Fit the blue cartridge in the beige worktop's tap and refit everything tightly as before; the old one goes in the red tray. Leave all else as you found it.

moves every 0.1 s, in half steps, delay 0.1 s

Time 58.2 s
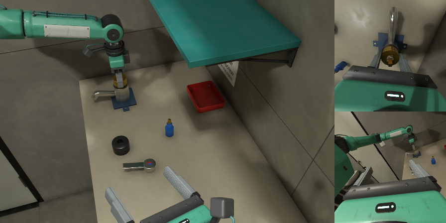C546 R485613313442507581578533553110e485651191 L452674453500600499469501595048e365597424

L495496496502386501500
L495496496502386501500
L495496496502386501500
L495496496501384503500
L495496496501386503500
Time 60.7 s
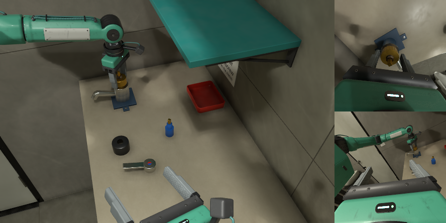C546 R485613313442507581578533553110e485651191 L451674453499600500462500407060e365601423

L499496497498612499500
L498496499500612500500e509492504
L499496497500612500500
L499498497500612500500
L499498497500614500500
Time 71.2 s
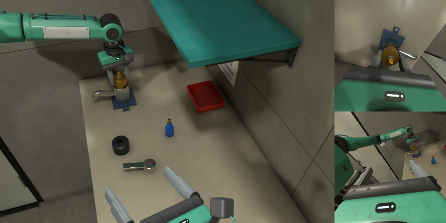C546 R485613313442507581578533553110e485651191 L452673453501600500417500445048e365600423

L495496496501388503500
L495496496501386503500
L495496496501392503500
L497492497500430500500
L497488497
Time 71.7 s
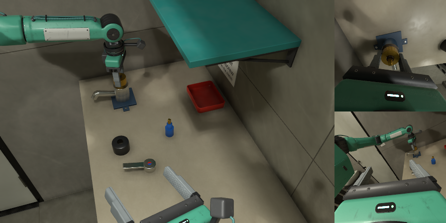C546 R485613313442507581578533553110e485651191 L452673453500600500498500400048e365602422

hold
L497492497
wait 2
L497484497
L497472497e505486504
L497458497
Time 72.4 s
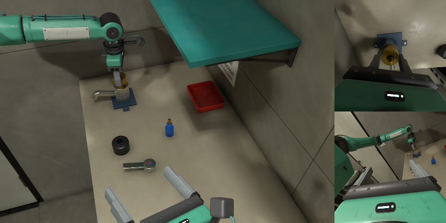C546 R485613313442507581578533553110e485651191 L452671453500600500503500400048e364602422

L499446497
L499438497
L501434498
L504440491
L508450480500504500500
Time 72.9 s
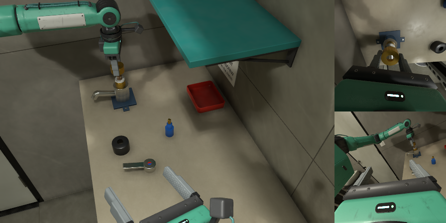C546 R485613313442507581578533553110e485650191 L451658453500600500503500400048e363597424

L513468462500508500500
L519488447500512500500
L526512437500514500500
L529530430500516500500e525514497
L530546426500520500500
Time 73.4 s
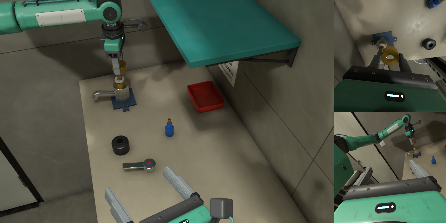C546 R485613313442507581578533553110e485650191 L456653443500600500495500400048e364597424

L530556426500522500500
L528568425500522500500
L526574431500522500500
L522578442500522500500
L517576453500522500500
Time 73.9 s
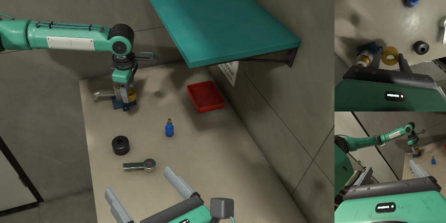C546 R485613313442507581578533553110e485651191 L464669425499600500476500403048e371605421

L513574464500518500500
L509566473500514500500e521524487
L504554484501510498500
L501544492
L500532496
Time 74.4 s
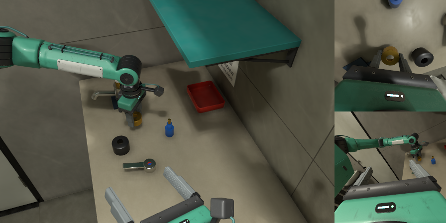C546 R485613313442507581578533553110e485651191 L468688417499600500461500408048e377613418

L499522497
L499512497
L499506497
L498502499
hold
